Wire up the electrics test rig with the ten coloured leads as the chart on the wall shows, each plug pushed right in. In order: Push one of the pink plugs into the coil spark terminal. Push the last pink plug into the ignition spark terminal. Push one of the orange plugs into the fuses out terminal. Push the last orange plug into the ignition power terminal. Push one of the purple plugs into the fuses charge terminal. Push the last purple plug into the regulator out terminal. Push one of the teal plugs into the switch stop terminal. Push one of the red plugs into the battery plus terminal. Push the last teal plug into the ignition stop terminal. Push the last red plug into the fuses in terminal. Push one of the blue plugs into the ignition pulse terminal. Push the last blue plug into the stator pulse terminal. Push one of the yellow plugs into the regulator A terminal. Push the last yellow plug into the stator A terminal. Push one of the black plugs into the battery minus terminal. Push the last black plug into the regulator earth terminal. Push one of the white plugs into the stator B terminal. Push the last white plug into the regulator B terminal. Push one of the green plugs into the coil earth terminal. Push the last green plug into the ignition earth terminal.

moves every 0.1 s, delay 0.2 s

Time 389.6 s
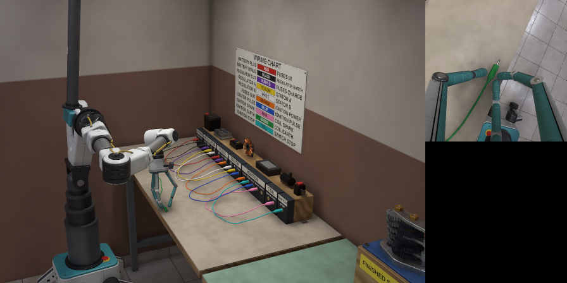C520 R446740718512593466406500466016t500474700i508504699m493505700e411668658

Rt500499500m495500502
Rm494500503
Rt500498500m493500503
Rt500505500i496498500m502498501
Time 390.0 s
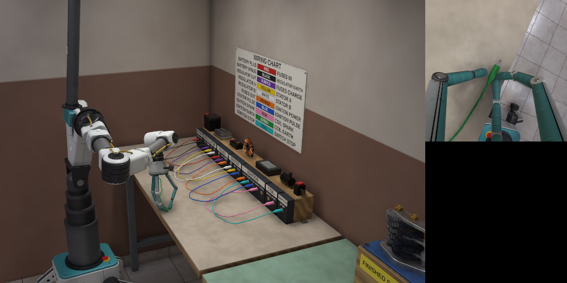C520 R446741718513593466406500466014t500474699i508504699m495504698e410668658

Rt500505500
R499501500i495498500m502498501
Rt500505500i495498499
hold
Rt500501500
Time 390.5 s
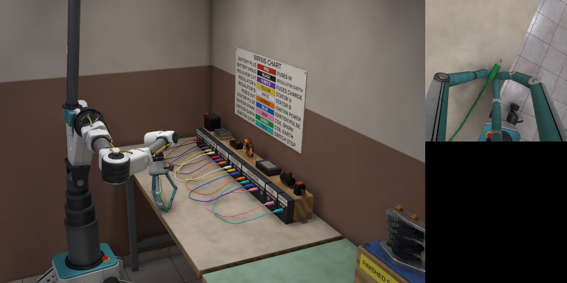C520 R446741718513593467406501466010t500477699i507503701m497502699e410668658

Rt500509497i485493494m511493495
Rt500518493i474486486m522487488
R499495500t500526490i465481480m531482482
R499483500t500524491
